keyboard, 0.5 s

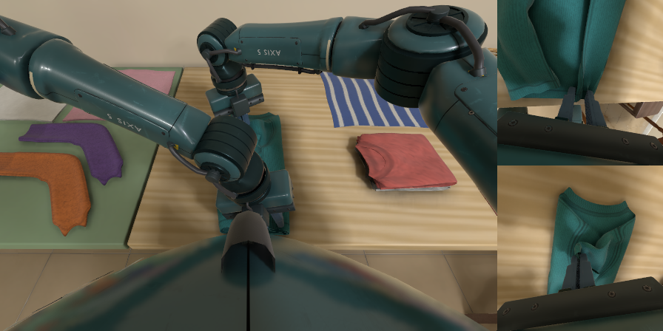R -11 393 419, 19 98 -1, 92 -18 35, 3. L 42 400 184, 33 94 0, 94 -33 -3, 19. Base. Head 0 52. Camera 425, 0 79 62, 100 0 0

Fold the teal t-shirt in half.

R> d11 r11 s7 e7 j12 z53 L> a10 r1 s2 j16 z8
